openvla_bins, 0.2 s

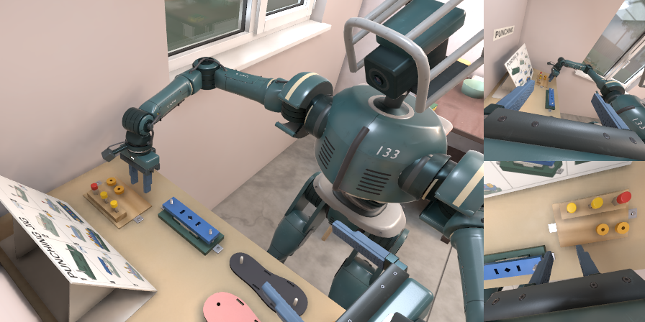R -296 67 918, -15 81 57, -80 -44 40, 45. L 82 124 385, -59 -44 68, 78 -54 32, 110. Base. Camera 782, 9 -75 -66

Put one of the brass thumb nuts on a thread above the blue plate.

108 120 134 136 96 97 104 128 128 128 128 128 128 255 128 128 128
